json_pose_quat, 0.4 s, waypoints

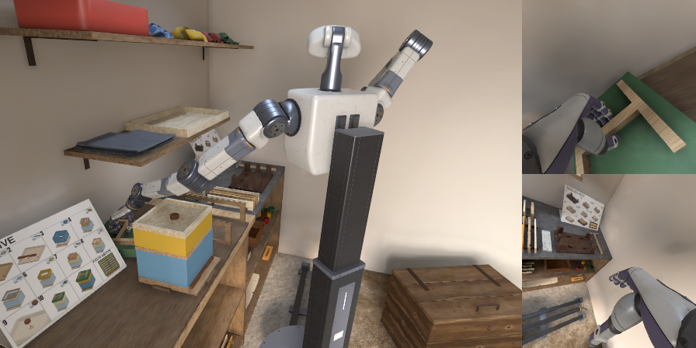R 412 -470 462, 0 0 -100, 100 0 0, 96, tips 15 -12 123, 21 106 124, 4 106 125, -13 107 122, -28 104 102. L 537 657 68, 0 1 -100, -53 -85 -1, 24, tips 15 -27 124, 21 -66 126, 4 -67 125, -12 -68 122, -28 -69 110. Base. Camera -806 778 835, 80 -48 -36, -50 -86 5
{"right": {"position": [0.412, -0.470, 0.462], "rotation": [0.001, 0.707, 0.707, 0.000], "gripper": 0.096, "thumb": [0.015, -0.012, 0.123], "index": [0.021, 0.106, 0.124], "middle": [0.004, 0.106, 0.125], "ring": [-0.013, 0.107, 0.122], "little": [-0.028, 0.104, 0.102]}, "left": {"position": [0.537, 0.657, 0.068], "rotation": [0.006, -0.961, 0.275, 0.002], "gripper": 0.024, "thumb": [0.015, -0.027, 0.124], "index": [0.021, -0.066, 0.126], "middle": [0.004, -0.067, 0.125], "ring": [-0.012, -0.068, 0.122], "little": [-0.028, -0.069, 0.110]}, "base": [0.000, 0.000, 0.000]}

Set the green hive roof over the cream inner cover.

{"right": {"position": [0.412, -0.469, 0.462]}, "left": {"gripper": 0.011, "thumb": [0.015, -0.034, 0.124], "index": [0.021, -0.061, 0.125], "middle": [0.004, -0.059, 0.125], "ring": [-0.012, -0.060, 0.122], "little": [-0.028, -0.060, 0.110]}}
